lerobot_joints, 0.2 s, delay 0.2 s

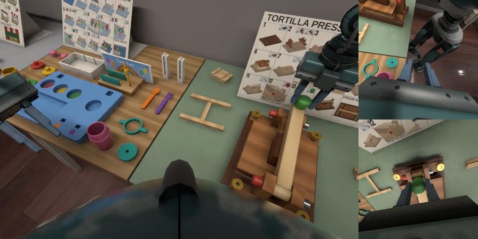R joints 94 66 -91 105 -88 91 68, 442 -334 162, 1 0 -100, -49 -87 0, 34. L joints 59 83 -57 115 135 -91 -86, 293 262 208, -37 -64 -67, -87 49 1, 31. Torso joints 376. Base. Head 0 51. Camera 106 0 498, 63 0 -78, 0 -100 0
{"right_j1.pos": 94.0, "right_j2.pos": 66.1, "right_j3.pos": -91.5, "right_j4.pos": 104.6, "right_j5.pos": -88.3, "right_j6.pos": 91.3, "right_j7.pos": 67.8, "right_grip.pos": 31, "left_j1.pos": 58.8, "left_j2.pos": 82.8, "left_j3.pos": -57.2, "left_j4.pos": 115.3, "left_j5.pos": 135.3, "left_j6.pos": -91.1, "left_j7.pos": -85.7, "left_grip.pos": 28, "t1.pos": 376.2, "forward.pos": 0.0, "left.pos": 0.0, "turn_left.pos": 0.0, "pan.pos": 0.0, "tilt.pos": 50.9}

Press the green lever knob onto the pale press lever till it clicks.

{"right_j1.pos": 93.0, "right_j2.pos": 66.1, "right_j3.pos": -91.8, "right_j4.pos": 104.7, "right_j5.pos": -88.8, "right_j6.pos": 90.4, "right_j7.pos": 67.9, "right_grip.pos": 1, "left_j1.pos": 58.7, "left_j2.pos": 82.8, "left_j3.pos": -57.3, "left_j4.pos": 115.3, "left_j5.pos": 135.3, "left_j6.pos": -91.0, "left_j7.pos": -85.8, "left_grip.pos": 28, "t1.pos": 376.2, "forward.pos": 0.0, "left.pos": -0.1, "turn_left.pos": 0.0, "pan.pos": 0.0, "tilt.pos": 50.9}
